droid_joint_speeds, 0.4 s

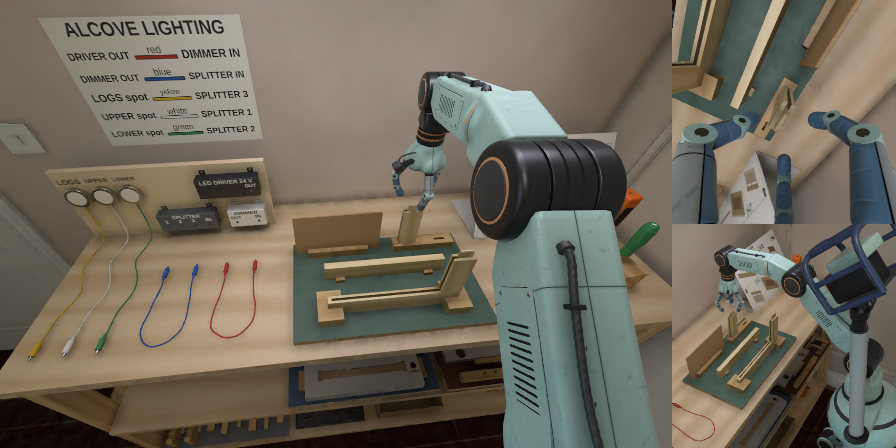R joints 6 39 54 1 80 -6, 613 -62 208, -1 0 -100, 100 0 -1, 63, tips 0 -40 147, 34 20 146, -34 20 146. Torso joints 270. Base. Camera 55 202 664, 72 -8 -69, -10 -99 0

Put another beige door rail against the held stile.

[0.00, 0.01, 0.01, 0.00, -0.01, 0.00, 0.57, 0.000, 0.007, 0.001, -0.005, -0.004, 0.000, 0.006, -0.005, 0.000, 0.000, 0.000, 0.000, 0.000]
